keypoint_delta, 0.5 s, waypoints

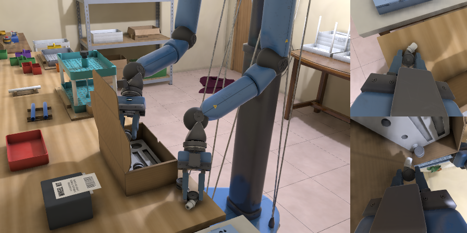R -139 484 913, -3 65 -76, 100 -1 -5, 33. L 62 596 760, -4 77 -64, -100 0 6, 33. Base. Camera 617, 1 42 91, 100 -2 0

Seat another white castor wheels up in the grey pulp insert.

R499527493507499499487500499 L496449503515503502493493494 B500500500
